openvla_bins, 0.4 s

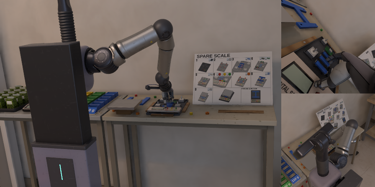R 147 54 1784, 11 94 32, 33 -34 88, 65, tips 13 -1 104, 20 77 105, 5 77 105, -8 34 55. Base. Camera 550, -8 -96 -25

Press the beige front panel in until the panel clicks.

124 106 130 128 130 129 114 127 134 127 128 116 128 128 116 128 128 128 128 128 128 128
